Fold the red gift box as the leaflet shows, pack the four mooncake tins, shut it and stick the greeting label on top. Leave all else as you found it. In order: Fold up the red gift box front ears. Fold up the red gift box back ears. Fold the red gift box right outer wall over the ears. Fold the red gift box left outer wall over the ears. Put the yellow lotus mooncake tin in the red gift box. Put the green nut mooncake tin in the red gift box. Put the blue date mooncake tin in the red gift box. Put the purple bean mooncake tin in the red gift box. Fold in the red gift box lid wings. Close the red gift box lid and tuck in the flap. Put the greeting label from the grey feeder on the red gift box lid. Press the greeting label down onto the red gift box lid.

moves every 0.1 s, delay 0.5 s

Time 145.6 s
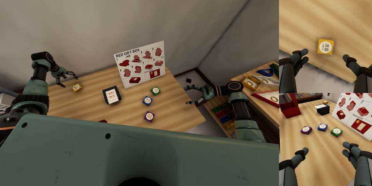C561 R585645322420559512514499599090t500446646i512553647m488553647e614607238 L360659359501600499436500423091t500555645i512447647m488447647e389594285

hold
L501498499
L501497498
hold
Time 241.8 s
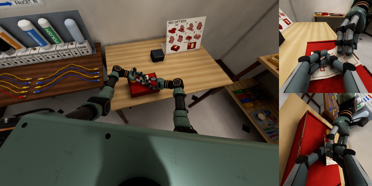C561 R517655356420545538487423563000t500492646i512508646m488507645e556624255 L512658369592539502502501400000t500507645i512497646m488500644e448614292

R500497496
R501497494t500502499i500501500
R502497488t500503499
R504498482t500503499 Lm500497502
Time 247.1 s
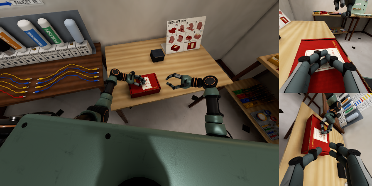C561 R552636346420546538487423563018t500482645i512517646m488517646e590620245 L510656360591541502502500400000t500507645i512498646m488498646e448620281

L497497498
L498489496
L502489484
L506497471
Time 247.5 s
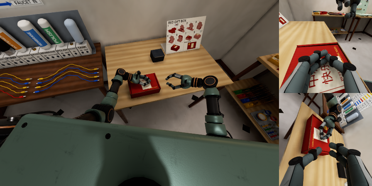C561 R552635346420545538487423563018t500482645i512517646m488517646e590620246 L519659361592540502502500400000t500507645i512498646m488499645e452618284

L505508476
L502514489
L500511499
L498505501
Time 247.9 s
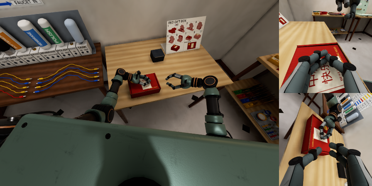C561 R552636346420546538487424563018t500482645i512517646m488517646e590620245 L519656360591541502502500400000t500507645i512497646m488498646e453620279

L498497499
L495489498
L480489495
L465497491
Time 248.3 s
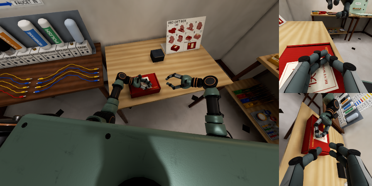C561 R552635346420545538487423563018t500482645i512517646m488517646e590620246 L521659353592540502502500400000t500507645i512497646m488498645e454622275

L473508492
L489514497
L499510500
L500504499
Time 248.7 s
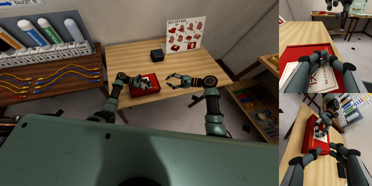C561 R552636346419545538487423563018t500482645i512517646m488517646e590620245 L520656352591540502502500400000t500507645i512497646m488498646e452623272

L499492499
L499481499
L500481499
L500491498
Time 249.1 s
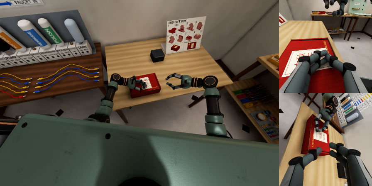C561 R552635346420546538486423563018t500482645i512517646m488517646e591620246 L512659351592540502502500400000t500507645i512497646m488499645e448624272

hold
hold
R508492491t500495500i500505500m500505500 L491488498m500500499
R518486482t500487500i500513500m500514500 L481477496t500506501i500492501m500491501
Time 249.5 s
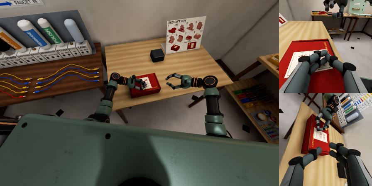C561 R552636346420545538487423563018t500482645i512517646m488517646e590620246 L511655350591541502502500400000t500507645i512497646m488498646e447624271

R529491469t500480500i500520500m500520500 L466477492t500521502i500476502m500476502
R537502460 L455484489t500529501i500472501m500472501
R542508457t500491500 L449488488t500525500i500474500m500473500
R538508462 L449489489i500483499
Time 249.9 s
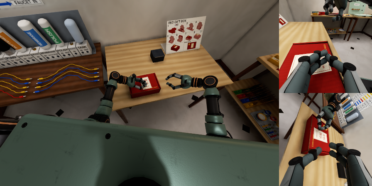C561 R552635346419545538487423563018t500482645i512517646m488517646e592620244 L511653350591540502502500400000t500507645i512497646m488498646e446624270

R524505476 L449489490t500506499
L448489490i500496499
L449489490
L448488490
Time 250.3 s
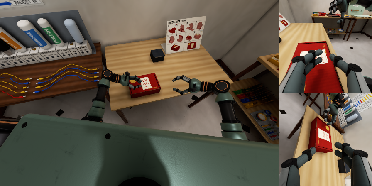C561 R564633334420546538486424563053t500464645i512534647m488534647e607612233 L498645348591541502502500400028t500524647i512479648m488479647e435625267

L448488489
L453489489
L471493493
hold
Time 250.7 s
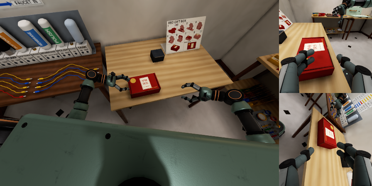C561 R575636324420545538487423563059t500461645i512537646m488537646e619600223 L473640343591541502502500400059t500539646i512463647m488463647e408619263

hold
hold
hold
hold
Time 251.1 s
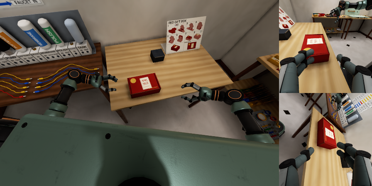C561 R575635324420545538487423563059t500461645i512537646m488537646e620600223 L455636340591541502502500400059t500539646i512462647m488462647e393609259

R500499498
R500499498 L500500498
R500499498 L500500498
hold
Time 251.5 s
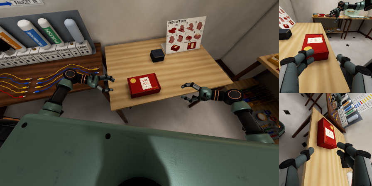C561 R575636324420545538487423563059t500461645i512537646m488537646e619600223 L452636339591541502502500400059t500539646i512462647m488462647e390608259

hold
hold
hold
hold
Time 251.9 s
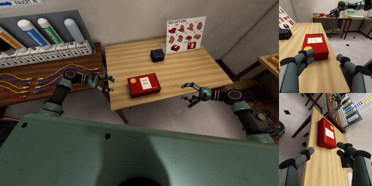C561 R575636324420546538487423563059t500461645i512537646m488537646e620600223 L452636339591541502502500400059t500539646i512462647m488462647e390608259

hold
hold
hold
hold
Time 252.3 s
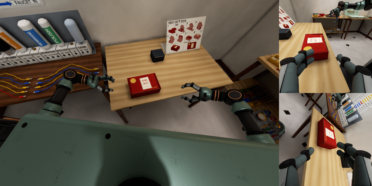C561 R575636324420545538487423563059t500461645i512537646m488537646e620600223 L452636339591540502502500400059t500539646i512462647m488462647e390608259

hold
hold
hold
hold
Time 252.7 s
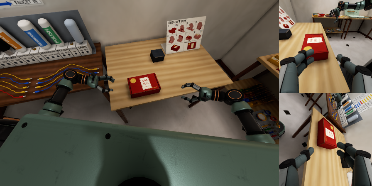C561 R575635324420546538487423563059t500461645i512537646m488537646e620600223 L452636339591541502502500400059t500539646i512462647m488462647e390608259

done
